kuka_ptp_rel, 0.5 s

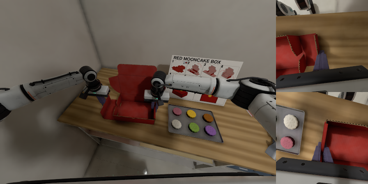R joints 75 27 -93 91 -104 84 -106, 459 -118 830, -1 -4 -100, 16 99 -4, 9. L joints 72 40 -85 87 77 -81 38, 507 213 837, 2 -2 -100, 15 99 -2, 0. Torso joints 389. Base. Head -2 48. Camera 143 -4 1357, 67 -2 -74, -3 -100 0

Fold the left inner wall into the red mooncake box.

R: PTP_REL {A1 0.07, A2 0.60, A3 -0.01, A4 1.29, A5 -0.26, A6 -0.01, A7 0.71}
R: GRIP(4.5)
L: PTP_REL {A1 -3.53, A2 8.27, A3 10.54, A4 -1.45, A5 18.03, A6 3.74, A7 -14.96}
L: GRIP(40.0)
